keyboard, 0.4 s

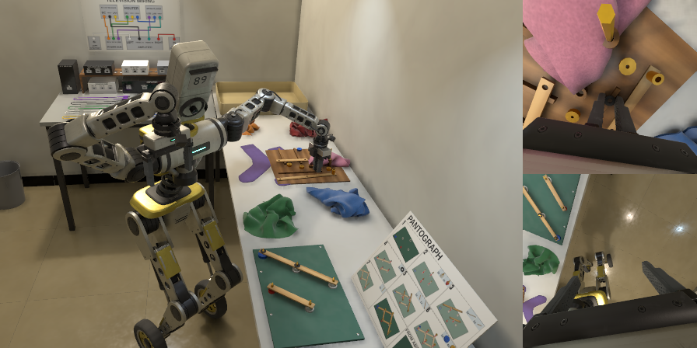R -214 577 965, 0 100 0, -68 0 -73, 110. L 308 974 1724, 0 100 0, 49 0 -87, 18. Base. Camera 999, 2 51 86, 100 -5 0

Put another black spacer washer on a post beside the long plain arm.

L> r17 w1 x4
